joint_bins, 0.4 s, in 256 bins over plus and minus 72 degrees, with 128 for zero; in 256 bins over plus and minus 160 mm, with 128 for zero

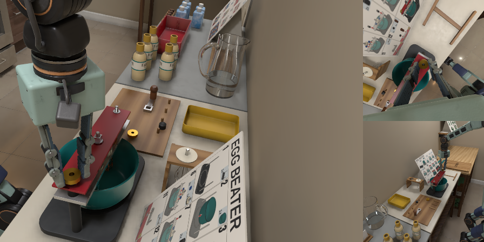R joints 32 23 21 99 -10 59 -144, 498 -131 1005, 0 -1 -100, -69 -72 0, 29. Torso joints 342. Base. Camera 672 -449 1380, -3 81 -59, 98 15 15

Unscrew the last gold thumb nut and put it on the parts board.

136 129 139 128 123 129 86 2 128 128 128 128
